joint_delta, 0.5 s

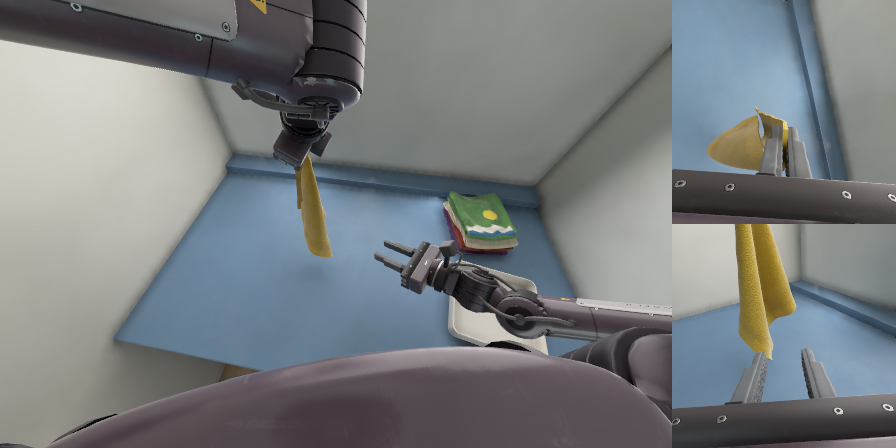R joints 82 94 -142 133 27 8 49, 386 -179 193, 70 66 -27, 68 -73 0, 36. L joints 144 2 -117 101 -69 15 62, 520 0 408, 56 14 -81, 72 -56 41, 3. Torso joints 786. Base. Camera 127 -15 689, 59 -9 -80, -16 -99 0

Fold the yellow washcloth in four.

L519452474503498465393501 B500500500
